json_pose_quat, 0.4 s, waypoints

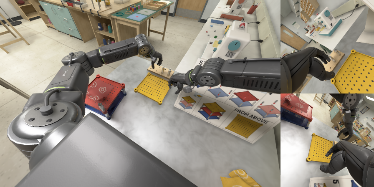R 466 62 168, -3 -2 -100, 47 88 -3, 18, tips 13 18 104, 13 61 105, 5 37 62, -8 34 55, -19 34 49. L 608 227 151, 7 -3 -100, -95 31 -8, 32, tips 13 -17 105, 20 -61 105, 6 -62 105, -8 -34 55, -18 -32 50. Base. Head 32 54. Camera 116 40 561, 49 31 -81, 53 -85 0
{"right": {"position": [0.466, 0.062, 0.168], "rotation": [0.012, -0.240, -0.971, 0.012], "gripper": 0.018, "thumb": [0.013, 0.018, 0.104], "index": [0.013, 0.061, 0.105], "middle": [0.005, 0.037, 0.062], "ring": [-0.008, 0.034, 0.055], "little": [-0.019, 0.034, 0.049]}, "left": {"position": [0.608, 0.227, 0.151], "rotation": [0.019, -0.585, 0.810, -0.034], "gripper": 0.032, "thumb": [0.013, -0.017, 0.105], "index": [0.020, -0.061, 0.105], "middle": [0.006, -0.062, 0.105], "ring": [-0.008, -0.034, 0.055], "little": [-0.018, -0.032, 0.050]}, "base": [0.000, 0.000, 0.000], "head": [0.559, 0.944]}

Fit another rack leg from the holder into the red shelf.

{"right": {"position": [0.466, 0.061, 0.167], "thumb": [0.013, 0.017, 0.104], "index": [0.012, 0.061, 0.105], "little": [-0.018, 0.034, 0.049]}, "left": {"position": [0.707, 0.206, 0.107], "rotation": [0.028, -0.682, 0.730, -0.033], "gripper": 0.033}}
